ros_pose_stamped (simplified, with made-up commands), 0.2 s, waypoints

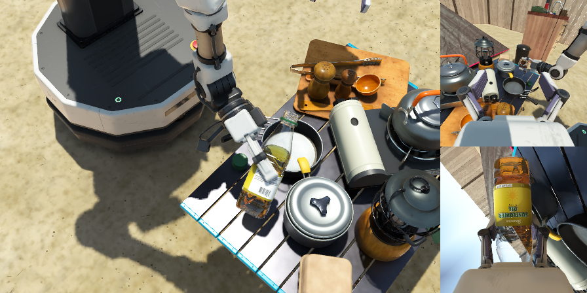R 700 -123 531, 93 -16 -32, -20 52 -83, 57. L 570 186 692, 59 -80 -7, -80 -60 10, 96. Camera 923 -522 1395, -34 36 -87, 69 73 4
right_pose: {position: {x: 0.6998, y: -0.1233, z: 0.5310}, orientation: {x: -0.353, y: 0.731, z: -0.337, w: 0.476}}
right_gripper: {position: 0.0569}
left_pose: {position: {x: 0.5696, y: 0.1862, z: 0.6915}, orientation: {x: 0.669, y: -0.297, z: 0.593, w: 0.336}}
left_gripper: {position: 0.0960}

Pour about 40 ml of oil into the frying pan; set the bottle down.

right_pose: {position: {x: 0.7083, y: -0.1307, z: 0.5161}, orientation: {x: -0.394, y: 0.654, z: -0.456, w: 0.458}}
right_gripper: {position: 0.0542}
left_pose: {position: {x: 0.5695, y: 0.1863, z: 0.6916}, orientation: {x: 0.669, y: -0.298, z: 0.593, w: 0.335}}
